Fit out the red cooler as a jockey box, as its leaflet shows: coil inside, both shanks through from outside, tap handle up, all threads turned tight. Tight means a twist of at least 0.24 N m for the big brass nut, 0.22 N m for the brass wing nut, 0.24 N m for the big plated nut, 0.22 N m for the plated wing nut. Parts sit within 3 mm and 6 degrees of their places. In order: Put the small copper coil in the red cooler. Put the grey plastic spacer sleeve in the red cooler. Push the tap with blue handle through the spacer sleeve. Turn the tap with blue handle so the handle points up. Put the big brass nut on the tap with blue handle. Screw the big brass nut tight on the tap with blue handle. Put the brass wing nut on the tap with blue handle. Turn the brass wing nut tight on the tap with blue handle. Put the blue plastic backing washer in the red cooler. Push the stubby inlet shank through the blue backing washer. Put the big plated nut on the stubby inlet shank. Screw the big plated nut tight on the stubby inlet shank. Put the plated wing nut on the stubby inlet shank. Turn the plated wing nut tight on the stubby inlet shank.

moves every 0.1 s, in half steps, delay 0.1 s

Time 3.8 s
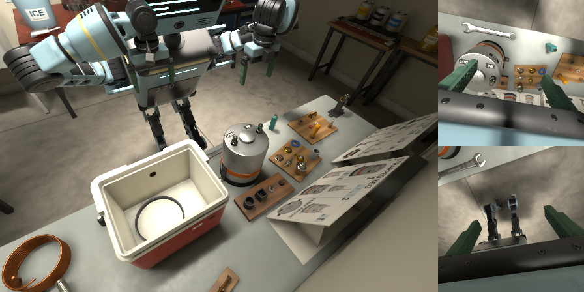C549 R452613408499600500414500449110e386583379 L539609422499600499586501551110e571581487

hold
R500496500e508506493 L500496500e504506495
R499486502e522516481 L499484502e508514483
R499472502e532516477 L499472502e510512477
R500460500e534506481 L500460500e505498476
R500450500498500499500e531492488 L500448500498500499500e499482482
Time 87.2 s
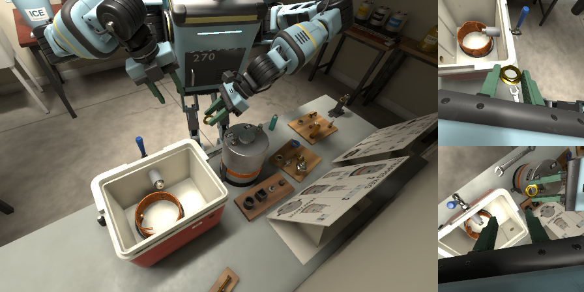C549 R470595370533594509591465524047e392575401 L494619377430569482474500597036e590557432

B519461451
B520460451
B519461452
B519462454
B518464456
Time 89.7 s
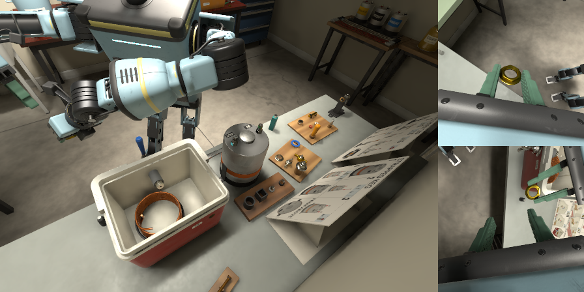C549 R381606367538591482568459439056e308579427 L401620356438575521558527577036e509565364

R578554513513570480500 L557506478461568498500e522522497
R576552509511568478500 L555506476464566501500e517518498
R575550506512566477500 L554506478467566500500e514516498
R579550501513566472500 L554504478469568502500e511514498
R580554500514566468500 L556506479470570503500
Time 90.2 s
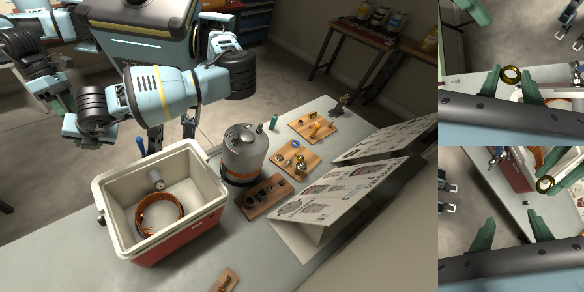C549 R402620370539586467509461409056e312581420 L416621349452584526588545517036e515570364

R580550503512566464500 L557502478472572504500
R580552507512564464500 L557506478475574504500
R577552517512564464500 L557504478478574506500e506510499
R574554528512564464500 L557504478480574507500e507506500
R574558525512560464500 L557504478482574507500e507510500
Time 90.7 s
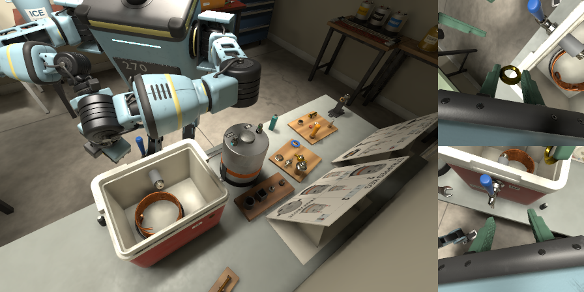C549 R424634372540578453445479419056e325594405 L432623343467589532573545448036e517574363

R573566512510552467500 L557504478485576506500e503512500
R556560492504532481500 L557502478488576509500e500506500
R534548478500512493500e537548498 L557502478490576510500
R514528481 L557504478492576511500
L557506478494576511500
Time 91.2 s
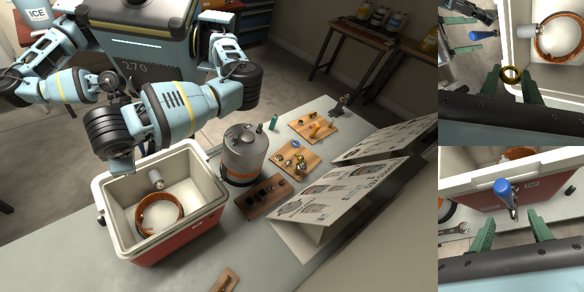C549 R440649373538573443417499444056e343614398 L448623337484592537516539409036e518577363

R500498497500500500500 L558500476499576512500
R498500499 L557502478500576513500e494502498
L557504478502576514500e494496498
L557502478503576512500e492480501
L547500480503562510500e492474501
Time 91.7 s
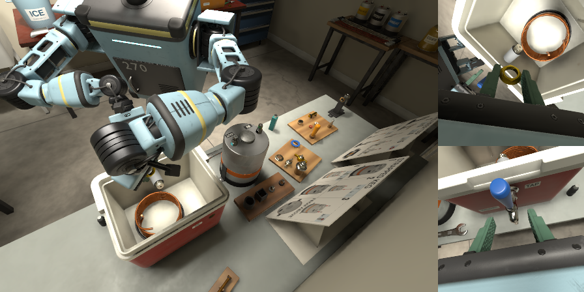C549 R440651372538573444417500444056e343615398 L463625331500591541448535422036e518579363

L534498485502546507500e495480504
L519502492502526504500
hold
hold
hold
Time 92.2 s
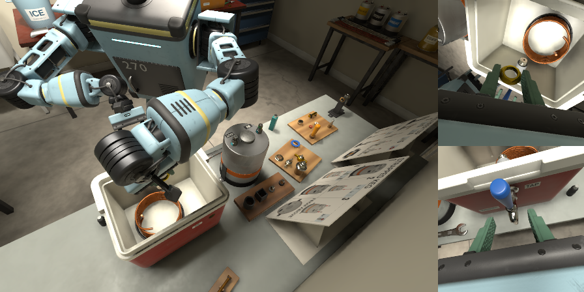C549 R440651372538573444417500444056e343615398 L471625327510591541422533446036e516575363

hold
hold
hold
R497498500 L497500500
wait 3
L498526499498502499500
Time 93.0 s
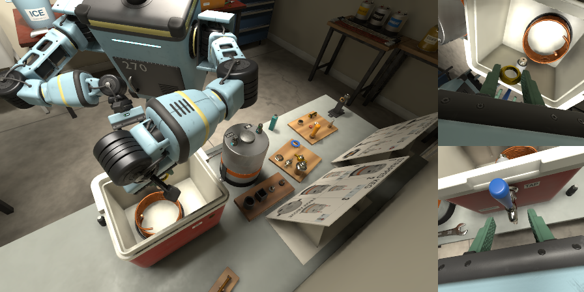C549 R440651372538573444417500444056e343615398 L471625327510591541422533446036e516575363

L497556498
L497582500500502500500
L498594499500502500500
L500596500e494542495
L498588499e491534498
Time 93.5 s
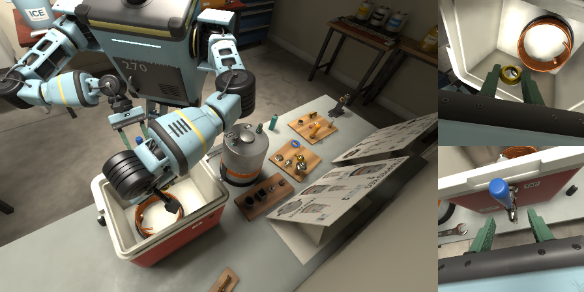C549 R440651372538573444417500444056e343615398 L470641327511591541422533447036e516583362

L500568500
L500548500
L500526500
L500508500
hold
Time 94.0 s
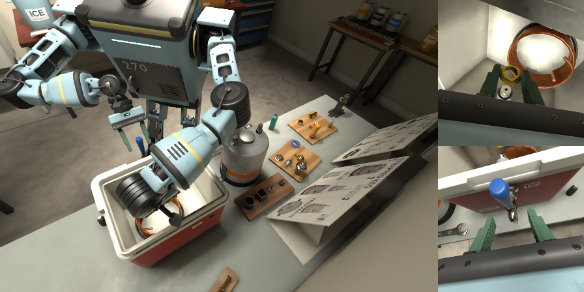C549 R440651372538573444417500444056e343615398 L470657327511591541422533447036e514591361

hold
R504524495497500498490
R507546488494498495500
R509546484494498495500
R512532481
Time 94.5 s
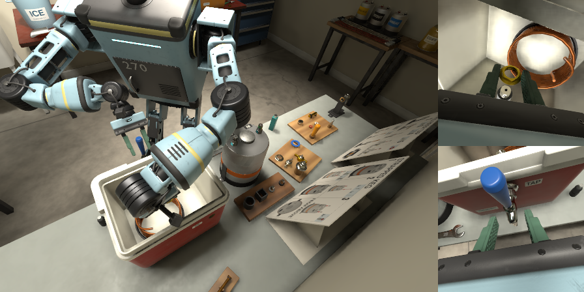C549 R441657370540571442417500443046e343619400 L470657327511591541422533447036e514591361

R514526481
R513522482
R507514490
R502504497
hold
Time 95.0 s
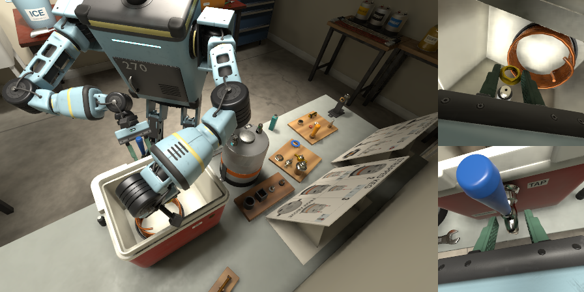C549 R444663366540570441418500443046e345623401 L470657327511591541422533447036e514591361

R500498500499500502460
R500500500499500502460
R500500500500500500460
R500500500500500500469
hold
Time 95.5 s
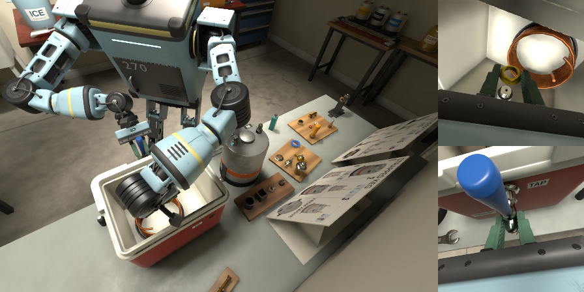C549 R444663366540570441418499443021e345623401 L470657327511591541422533447036e514591361

hold
hold
R501498498504502501500e504488491
R502494497509502504500
hold
hold
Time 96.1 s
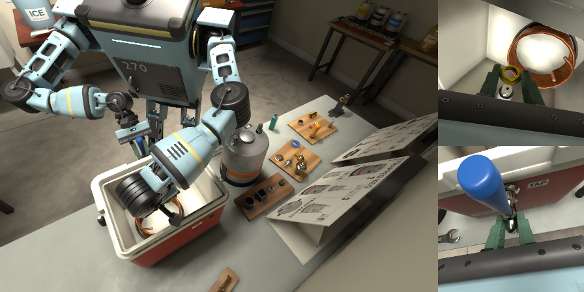C549 R444662366538574444417500444021e346621399 L470657327511591541422533447036e514591361

hold
L484500518506498505500
L469500534513496510500
L469502534511496508500
L479502524508496506500
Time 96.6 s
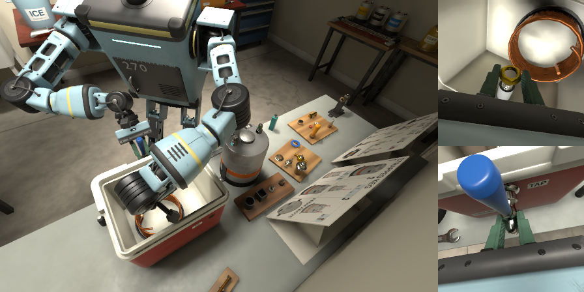C549 R444662366538574444417500444021e347620399 L466657332506589546421533448036e514592361

L488504519
L492506514
L496504509
L498504506
L498504503
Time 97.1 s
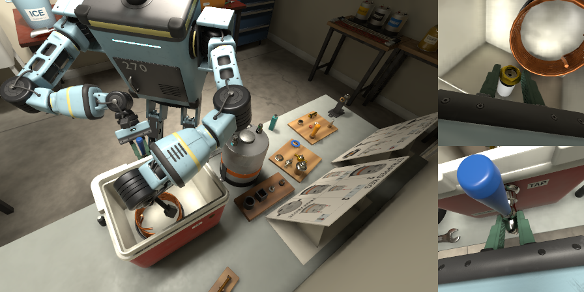C549 R444662366538574444417500444021e347620399 L463658336504588548422533447036e515594362

L498504503
hold
L499500502
hold
L499500502
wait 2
R502498501510500483500 L499502502486500522500
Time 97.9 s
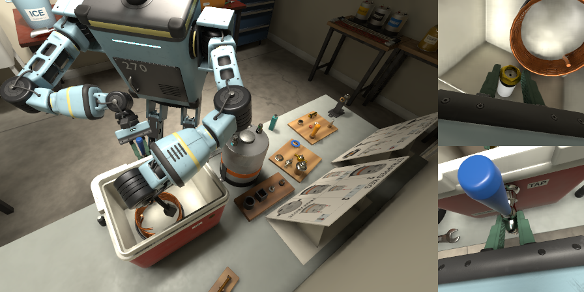C549 R444662366538574444417500444021e347620399 L463659337504588548421533448036e516594362

R503498502522498467500 L496502502470502543500e596494522
R503500502526498462500 L496502502464502551500
R503500502526500462500 L494500501466502552500
R503500502527500460500 L494502501468502553500
R504500501525498464500 L494500501470502547500
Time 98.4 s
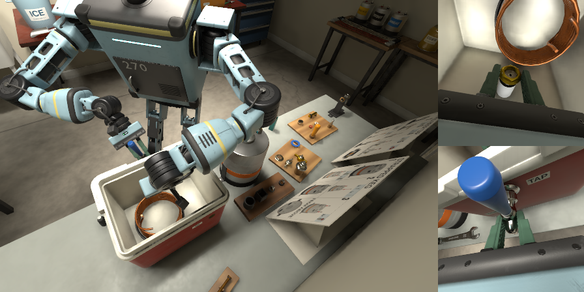C549 R444662366555571456421526445021e338623405 L462659337478593529416497446036e537595368

R503500500514500478500 L497500500480502530500
R503500500504500491500
hold
hold
L500502500
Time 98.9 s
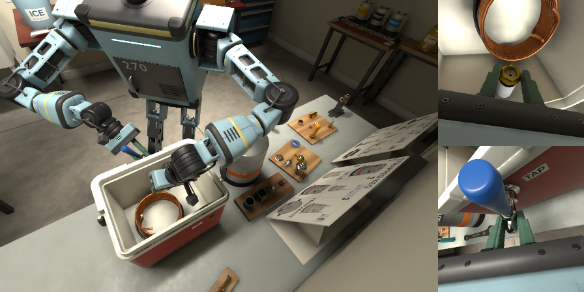C549 R444662367570563466430550450021e333624409 L462658336453587512420464451036e549598375

L501502498
L502502497
L504500495
hold
hold
L502500494500500500514
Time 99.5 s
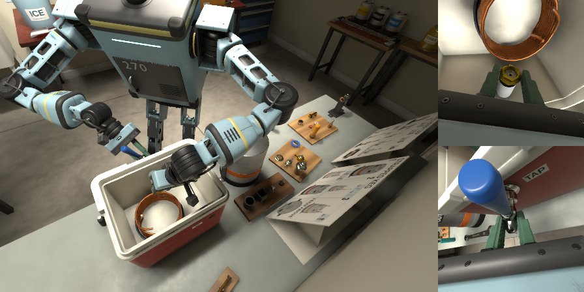C549 R444662367570563466430550450021e333624409 L462659336453587513420464451036e549598375

hold
L501502498
hold
R502500501496500505500 L502500501501498496500
R499502502482502527500 L504500498509496474500e468474476
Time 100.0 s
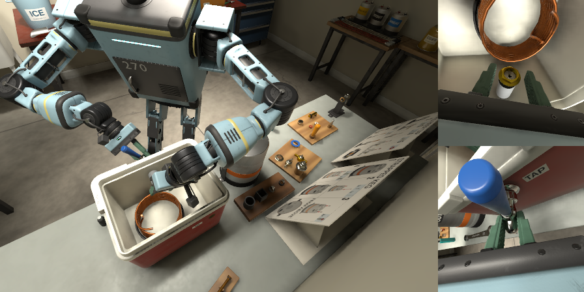C549 R444662367570563466430550450021e333624409 L462659336453587513420464451050e549599375

R499502502467502550500e543484460 L504500495517494450500
R496502499457502565500 L505500494520492433500
R496500499452502571500 L508498493521494426500
R497498498449502574500e605470439 L509500494521498421500
R495496496451504573500 L508496496522500424500
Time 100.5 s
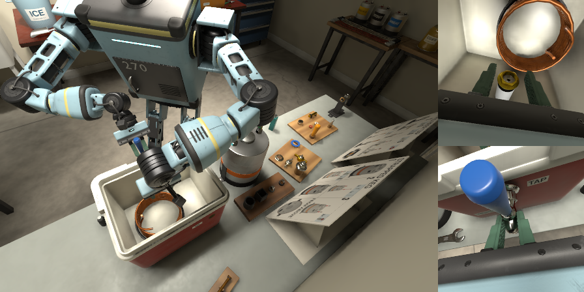C549 R444662367536573443417498445021e347621399 L464659335494597525417509445050e529591365

R497494498464502551500 L505494496515502446500
R498496499484500525500 L502496497505502474470
R501498498508498489500 L503502500487502510500e533486502
R503500500528498459500 L500504500472504541500
R503504502540498440500e404518538 L498502499460504560500
